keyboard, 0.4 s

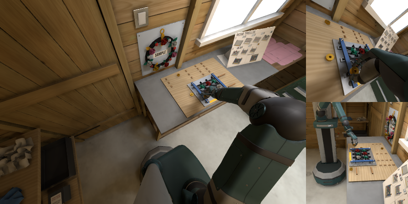R 415 691 407, 0 100 1, 40 -1 92, 21, tips 14 28 125, 25 63 126, 6 65 125. Base. Head 63 63. Camera 1585, 0 89 46, 100 0 0

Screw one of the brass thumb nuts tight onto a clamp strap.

> d19 f2 s18 e2 x15 thumb 1 1 -1
